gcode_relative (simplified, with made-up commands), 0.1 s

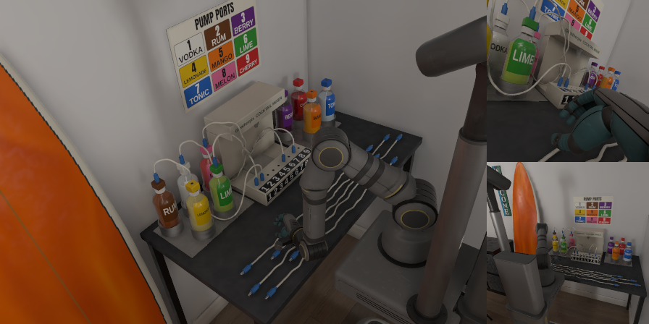R 434 94 56, 63 2 -77, 52 -75 40, 24, tips 13 21 104, 20 58 105, 5 58 105. Base. Camera -172 797 1072, 56 -55 -62, -75 -65 -11

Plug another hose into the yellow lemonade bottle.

G91 G1 X0.0 Y20.1 Z5.5 A-1.3 B4.4 C5.1 S23.6
